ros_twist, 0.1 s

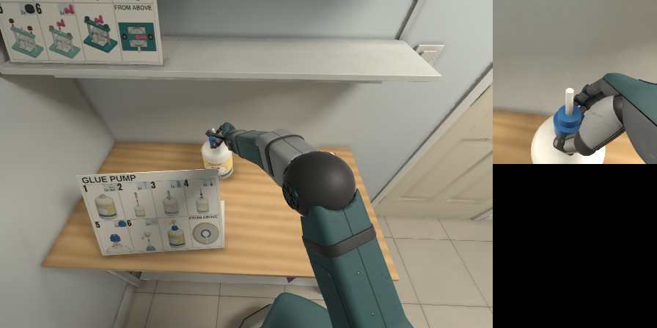R 446 658 189, -15 62 -77, 94 32 7, 45, tips 16 15 124, 21 76 126, 4 76 125. Base. Head 34 50. Camera 4 216 779, 53 36 -77, 56 -83 0

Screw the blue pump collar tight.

twist: {linear: {x: -0.004, y: 0.006, z: -0.001}, angular: {x: -1.21, y: -0.69, z: 1.13}}
gripper: {position: 0.053}
thumb: {thumb_x: 0.000, thumb_y: 0.000, thumb_z: 0.000}
index: {index_x: 0.000, index_y: 0.000, index_z: 0.000}
middle: {middle_x: 0.000, middle_y: 0.000, middle_z: 0.000}
cmd_vel: {linear: {x: 0.000, y: 0.000}, angular: {z: 0.00}}
head: {pan: 0.00, tilt: 0.00}
